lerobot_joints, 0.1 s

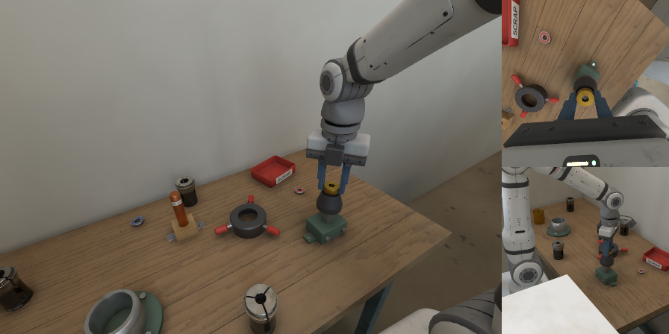R joints 5 -5 129 0 56 -137, 388 -28 145, -1 0 -100, -74 -67 1, 33. Torso joints 378. Base. Camera 67 271 468, 79 -28 -54, -38 -92 -7
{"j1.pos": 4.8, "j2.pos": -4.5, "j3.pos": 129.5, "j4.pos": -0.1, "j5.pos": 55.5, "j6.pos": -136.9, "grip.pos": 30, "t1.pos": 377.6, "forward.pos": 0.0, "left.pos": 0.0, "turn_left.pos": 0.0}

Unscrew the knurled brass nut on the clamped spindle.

{"j1.pos": 5.0, "j2.pos": -4.8, "j3.pos": 129.3, "j4.pos": 0.2, "j5.pos": 55.8, "j6.pos": -163.8, "grip.pos": 1, "t1.pos": 377.8, "forward.pos": 0.3, "left.pos": 0.0, "turn_left.pos": 0.0}
